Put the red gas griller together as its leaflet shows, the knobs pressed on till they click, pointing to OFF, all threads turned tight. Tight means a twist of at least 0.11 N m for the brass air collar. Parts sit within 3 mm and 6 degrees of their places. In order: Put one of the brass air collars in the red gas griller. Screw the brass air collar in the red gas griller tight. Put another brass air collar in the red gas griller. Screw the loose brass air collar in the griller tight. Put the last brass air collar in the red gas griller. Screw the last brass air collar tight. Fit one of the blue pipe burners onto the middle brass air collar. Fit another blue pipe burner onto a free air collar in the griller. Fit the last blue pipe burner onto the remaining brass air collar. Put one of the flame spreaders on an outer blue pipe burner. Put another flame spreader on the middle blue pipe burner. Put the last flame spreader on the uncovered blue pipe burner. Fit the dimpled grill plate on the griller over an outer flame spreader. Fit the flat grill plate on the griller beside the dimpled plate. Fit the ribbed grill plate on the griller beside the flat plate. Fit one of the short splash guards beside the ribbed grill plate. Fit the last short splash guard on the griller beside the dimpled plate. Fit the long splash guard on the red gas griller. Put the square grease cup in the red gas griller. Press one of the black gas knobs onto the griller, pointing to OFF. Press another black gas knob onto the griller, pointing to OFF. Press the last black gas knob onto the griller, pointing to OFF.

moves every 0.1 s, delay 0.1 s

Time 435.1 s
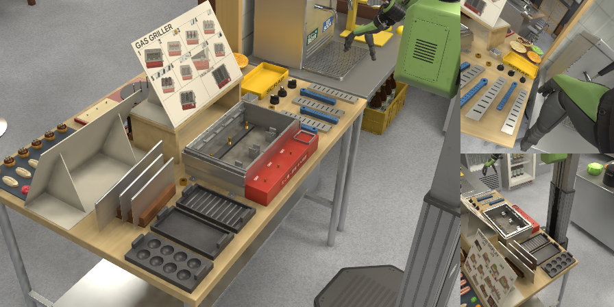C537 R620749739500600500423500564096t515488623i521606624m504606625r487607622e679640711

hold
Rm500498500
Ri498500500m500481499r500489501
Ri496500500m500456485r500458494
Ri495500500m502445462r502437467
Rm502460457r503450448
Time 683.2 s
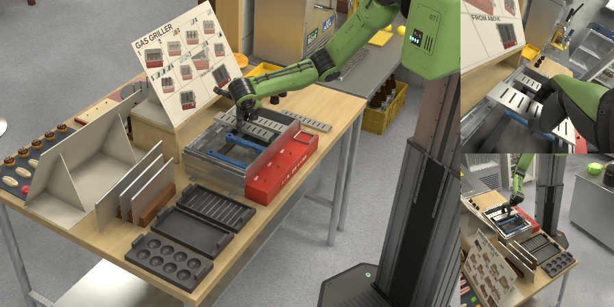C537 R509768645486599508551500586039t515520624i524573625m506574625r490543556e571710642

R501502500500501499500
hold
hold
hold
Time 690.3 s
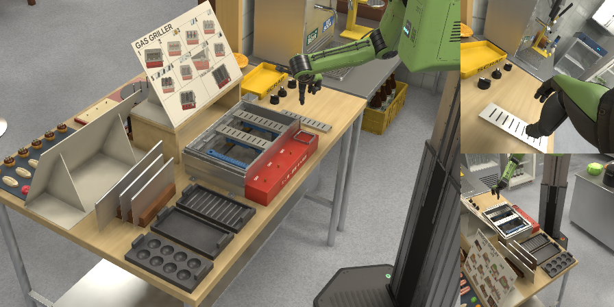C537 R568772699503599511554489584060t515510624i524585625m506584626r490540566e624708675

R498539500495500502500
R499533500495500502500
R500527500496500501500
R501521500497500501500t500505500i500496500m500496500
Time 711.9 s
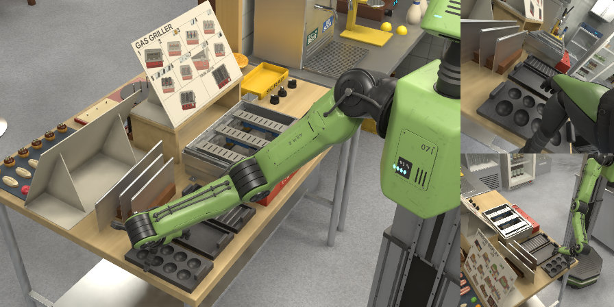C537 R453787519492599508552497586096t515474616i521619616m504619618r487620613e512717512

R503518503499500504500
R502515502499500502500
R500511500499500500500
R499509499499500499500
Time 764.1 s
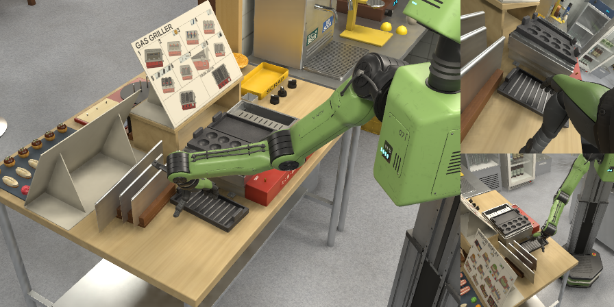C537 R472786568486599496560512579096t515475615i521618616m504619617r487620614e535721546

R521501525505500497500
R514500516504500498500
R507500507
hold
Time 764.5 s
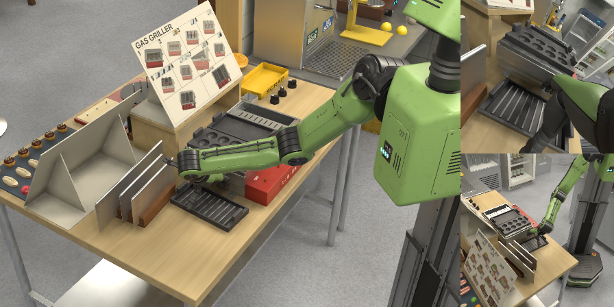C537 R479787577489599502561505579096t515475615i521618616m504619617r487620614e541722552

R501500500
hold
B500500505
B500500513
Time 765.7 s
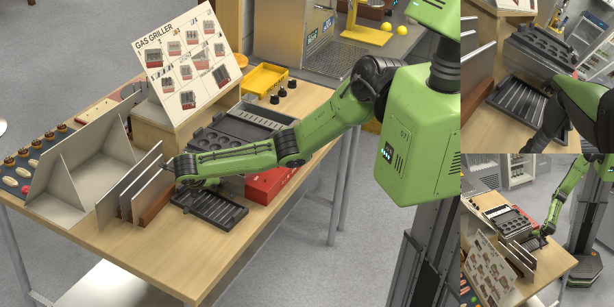C537 R476787572490599502558504582096t515475615i521618616m504619617r487620614e539722550

R506507509501500500500
R512515519503500501500
R512518519
R507516513
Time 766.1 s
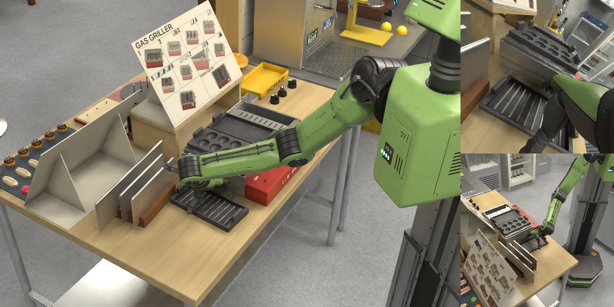C537 R479791577489599505558503582096t515475615i521618616m504619617r487620614e541722552

R503515506499501499500
R500514501498501499500
R498509496498500499500
R496505494498500500500
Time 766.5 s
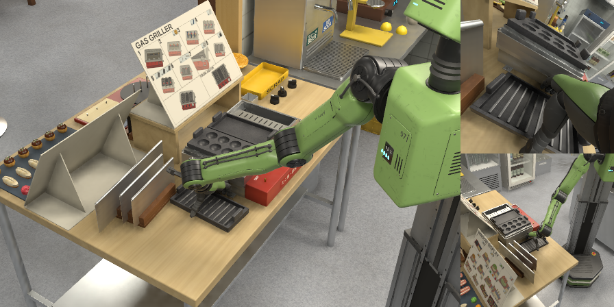C537 R480797579490599503558503581096t515475615i521618616m504619617r487620614e540722551

R496502495498500500500
R498501497
R499499498
hold
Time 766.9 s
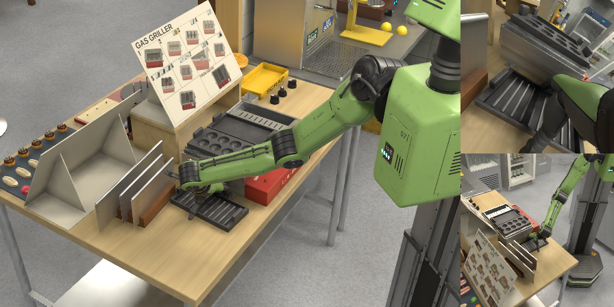C537 R479798577490600501558505581096t515475615i521620615m504620617r487620614e538722549

Ri500499501
hold
Rt500502501i500500501m500496503r500495503
Rt500511507i500499500m500499500r500487508
Rt500511507i500499500r500499500
Rm500501499
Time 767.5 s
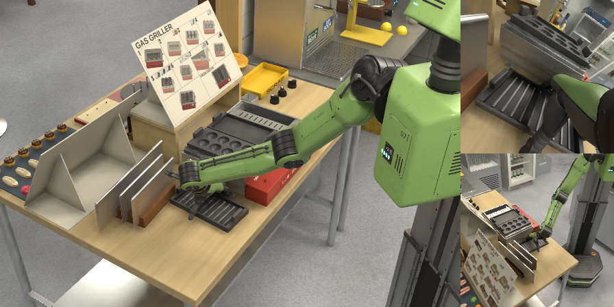C537 R479798577490600501558505581096t515478618i521620616m504618618r487617616e538722549

Rt500509503
Rt500514502
hold
Rt500503500
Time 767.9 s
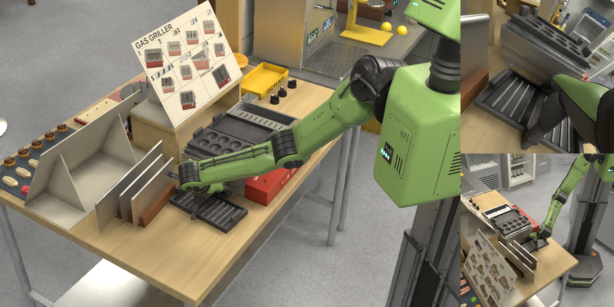C537 R479798577490600501558505581096t515492624i521620615m504619617r487618614e538722549

Rt500501501i500495502m500497501
Rt501516503i499488505m500493502r500498501
Rt501534501i499481506m500489502r500496502
Rt502539500i499481506m500490502r500495502
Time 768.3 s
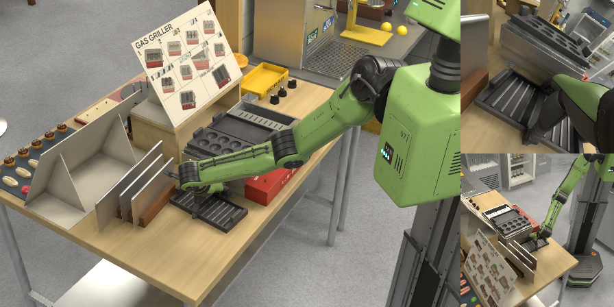C537 R479798577490600501558505581096t515495624i521617617m504617618r487618614e538722549

Ri500481506m500490502
Rt501536500r500496502
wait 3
R500498500
R500495500500500500500
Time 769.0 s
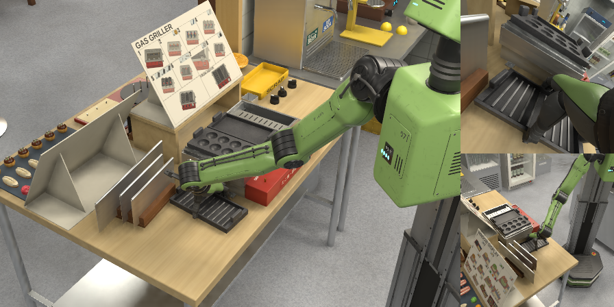C537 R479798577490600501558505581096t515498625i521616617m504616618r487616616e538722549

R500491500501500500500
R499487499501500499500
R499483499501499498500
R499477499501498497500
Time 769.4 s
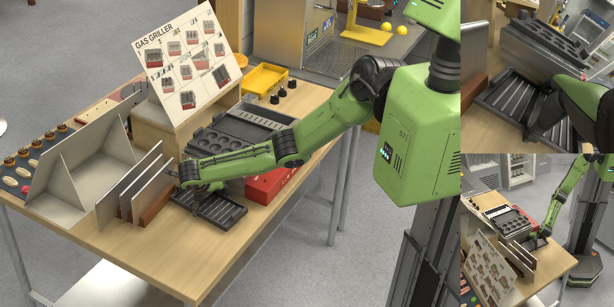C537 R479795577491600502558504581096t515498625i521616617m504616618r487616616e538722550

R500472499501497495500
R499470499501497495500t500536499r501495502
R498469499501496496500
R498469499501495496500
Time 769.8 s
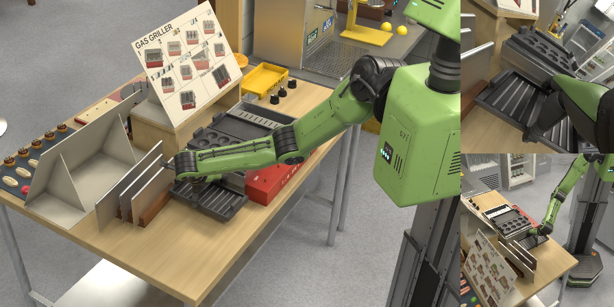C537 R479787577496600503556500583096t515498625i521616617m504616618r487616616e539721552

R498468499501494496500
R497468500501494498500
R495469500501491501500
R494470502502488503500
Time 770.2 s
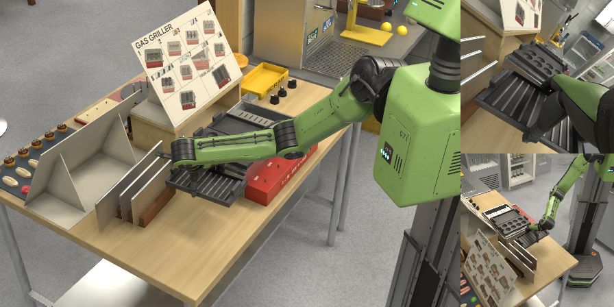C537 R478773577501600504548496587096t515498625i521616617m504616618r488616616e539719556

R492471502502487504500
R490472503502489504500
R488475504502492503500
R488477505501495502500t499536499m501489503
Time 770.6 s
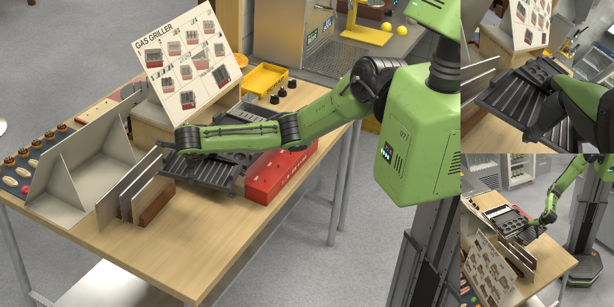C537 R474762578495600507533495594096t515498625i521616617m504616618r488616616e542717562

R488480505500497501500
R489482505
R490484505
R491487504
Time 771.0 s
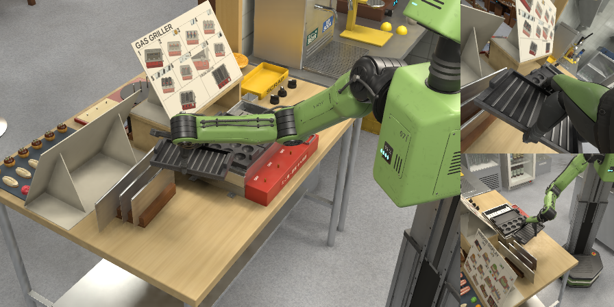C537 R468754581493599508528495596096t515498625i521616617m504616619r488616616e538714563

R495491502
hold
hold
hold
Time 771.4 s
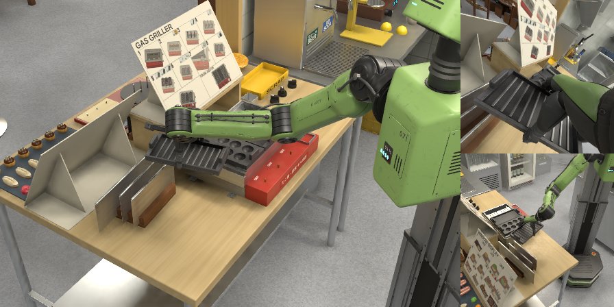C537 R466751582493599507528495596096t515498625i521616617m504616619r488616616e536712563

hold
hold
B500500492
B500500477
R502497501 B500500460
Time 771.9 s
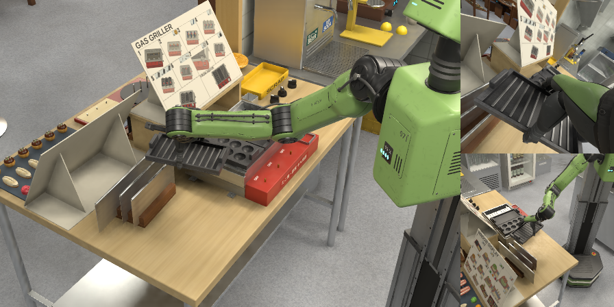C537 R466751582492599507528495596096t515498625i521616617m504616619r488616616e536712564

B500500446
R502498502 B500500436
B500500430
B500500429
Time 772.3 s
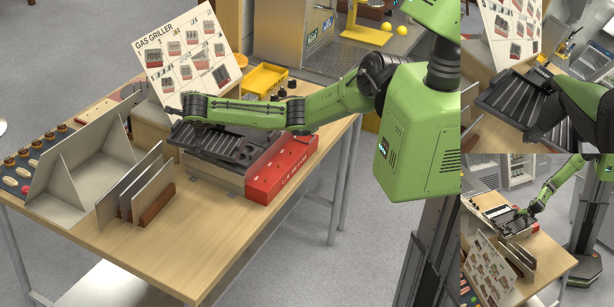C537 R482751603494599509542495591096t515498625i521616617m504616619r488616616e549712573

B500500431
B500500438
B500500448
B500500462
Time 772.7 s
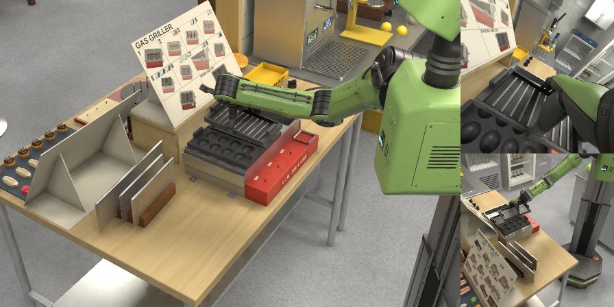C537 R509751626496599510559495580096t515498625i521616617m504616619r488616616e568712584

R500497498 B500500479
hold
R499496497t501536499i500482505m499489502r499495502
hold
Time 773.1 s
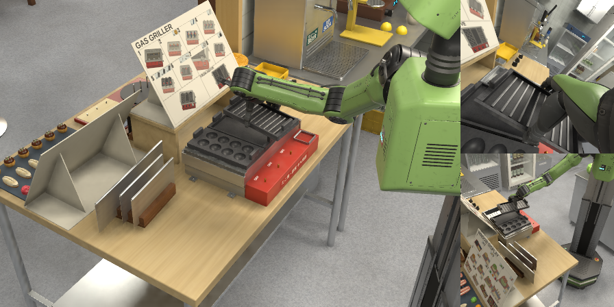C537 R520751633496599510565495576096t515498625i521616617m504616619r488616616e575712586

hold
hold
R501498499
R500501499e500504500
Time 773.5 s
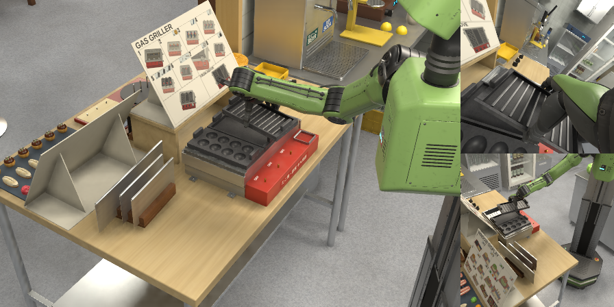C537 R519751632496599510565495576096t515498625i521616617m504616619r487616616e575712586

R500507499e500510500
R500511499e500514501
R500509499e500511500
hold
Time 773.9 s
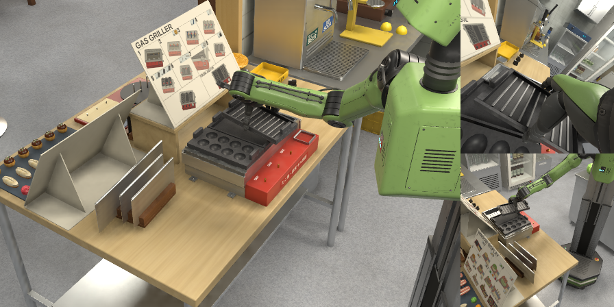C537 R519755632496599510565495576096t515498625i521616617m504616619r487616616e575716586

hold
hold
hold
hold
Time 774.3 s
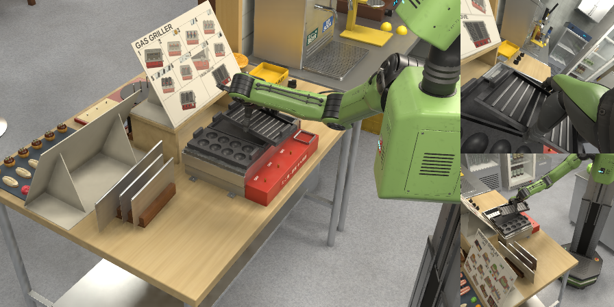C537 R519756632496599510565495576096t515498625i521616617m504616619r487616616e575717586

R503500511501499499500
R504501524501498497500
R505500533500497496500
R505499535499497496500
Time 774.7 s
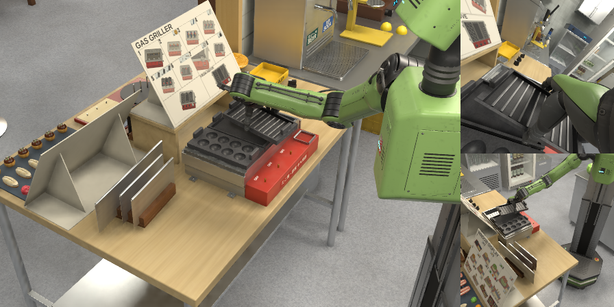C537 R520757637497599510564494577096t515498625i521616617m504616619r487616616e575716587

R506499536499497497500
R507498536499497498500
R507498536499497499500
R507499535500496500500
